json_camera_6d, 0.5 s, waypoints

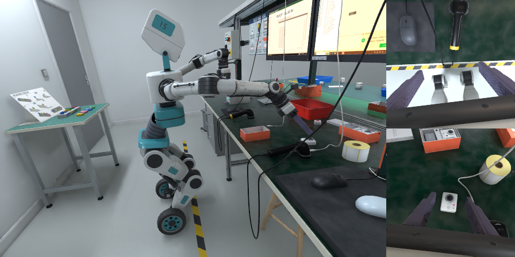R 536 0 919, 70 70 14, -18 36 -91, 68. L 219 -247 1340, 10 93 35, 21 33 -92, 128. Base. Camera 1207, -10 -93 -35
{"right": {"position": [0.536, 0.000, 0.919], "rotation": [0.686, -0.617, -0.384, -0.184, 0.364, -0.913], "gripper": 0.068}, "left": {"position": [0.219, -0.247, 1.340], "rotation": [0.972, -0.168, 0.162, 0.210, 0.326, -0.922], "gripper": 0.128}, "base": [0.000, 0.000, 0.000]}

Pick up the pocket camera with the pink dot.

{"right": {"position": [0.557, 0.051, 0.935], "rotation": [0.677, -0.625, -0.389, -0.183, 0.369, -0.911], "gripper": 0.068}, "left": {"position": [0.219, -0.247, 1.340], "rotation": [0.972, -0.168, 0.162, 0.210, 0.325, -0.922], "gripper": 0.128}, "base": [0.000, 0.000, 0.000]}
